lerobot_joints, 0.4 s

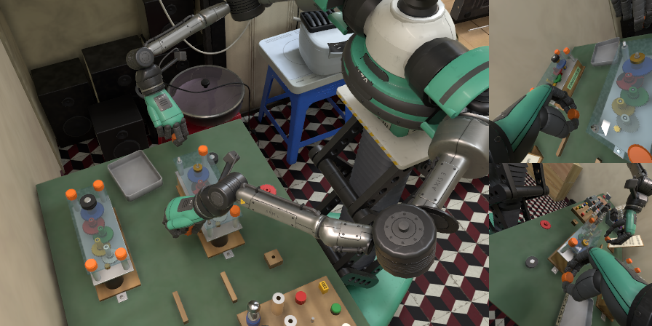R joints 54 51 -56 78 104 -82 -86, 474 -250 127, 1 -1 -100, -20 98 -1, 15, tips 15 32 124, 24 62 125, 6 62 125, -10 43 56, -22 41 51. L joints 79 35 -93 91 61 -45 29, 542 37 137, -1 0 -100, -80 60 1, 15, tips 16 -32 124, 24 -63 125, 6 -62 125, -10 -44 56, -22 -42 50. Torso joints 325. Base. Camera 664 627 1085, -26 -58 -77, -91 41 0
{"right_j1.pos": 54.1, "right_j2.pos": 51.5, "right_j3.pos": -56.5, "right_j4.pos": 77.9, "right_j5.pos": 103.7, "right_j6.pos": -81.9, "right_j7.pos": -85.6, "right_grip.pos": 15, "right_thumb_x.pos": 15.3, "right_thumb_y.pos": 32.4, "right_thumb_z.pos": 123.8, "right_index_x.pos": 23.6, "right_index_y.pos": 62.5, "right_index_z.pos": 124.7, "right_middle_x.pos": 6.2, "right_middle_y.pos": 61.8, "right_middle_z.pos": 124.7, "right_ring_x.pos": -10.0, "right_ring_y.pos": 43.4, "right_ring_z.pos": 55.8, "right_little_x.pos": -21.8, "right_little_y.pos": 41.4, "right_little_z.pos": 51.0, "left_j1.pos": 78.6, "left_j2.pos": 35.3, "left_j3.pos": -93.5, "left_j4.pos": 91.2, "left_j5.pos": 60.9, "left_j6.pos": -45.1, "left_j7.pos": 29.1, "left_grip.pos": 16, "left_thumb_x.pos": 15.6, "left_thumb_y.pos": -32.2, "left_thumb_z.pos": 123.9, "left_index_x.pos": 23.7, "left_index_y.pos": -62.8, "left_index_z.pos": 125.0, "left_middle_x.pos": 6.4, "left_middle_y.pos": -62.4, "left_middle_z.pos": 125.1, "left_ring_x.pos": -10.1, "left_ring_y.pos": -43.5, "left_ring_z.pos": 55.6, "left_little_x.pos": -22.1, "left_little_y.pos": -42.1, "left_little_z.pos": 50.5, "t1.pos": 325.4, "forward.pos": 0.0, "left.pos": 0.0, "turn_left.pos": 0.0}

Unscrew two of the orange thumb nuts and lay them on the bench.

{"right_j1.pos": 48.8, "right_j2.pos": 54.9, "right_j3.pos": -55.2, "right_j4.pos": 79.7, "right_j5.pos": 103.9, "right_j6.pos": -73.5, "right_j7.pos": -81.3, "right_grip.pos": 0, "right_thumb_x.pos": 17.1, "right_thumb_y.pos": 50.4, "right_thumb_z.pos": 117.8, "right_index_x.pos": 21.7, "right_index_y.pos": 53.4, "right_index_z.pos": 122.0, "right_middle_x.pos": 6.0, "right_middle_y.pos": 54.6, "right_middle_z.pos": 121.4, "right_ring_x.pos": -10.1, "right_ring_y.pos": 43.7, "right_ring_z.pos": 55.5, "right_little_x.pos": -21.4, "right_little_y.pos": 41.4, "right_little_z.pos": 51.0, "left_j1.pos": 75.4, "left_j2.pos": 32.2, "left_j3.pos": -92.4, "left_j4.pos": 79.3, "left_j5.pos": 83.0, "left_j6.pos": -39.4, "left_j7.pos": -9.1, "left_grip.pos": 0, "left_thumb_x.pos": 17.6, "left_thumb_y.pos": -47.2, "left_thumb_z.pos": 119.0, "left_index_x.pos": 22.7, "left_index_y.pos": -55.0, "left_index_z.pos": 122.5, "left_middle_x.pos": 6.2, "left_middle_y.pos": -54.2, "left_middle_z.pos": 121.5, "left_ring_x.pos": -10.2, "left_ring_y.pos": -43.7, "left_ring_z.pos": 55.5, "left_little_x.pos": -21.7, "left_little_y.pos": -42.1, "left_little_z.pos": 50.4, "t1.pos": 325.4, "forward.pos": 0.0, "left.pos": 0.0, "turn_left.pos": 0.0}
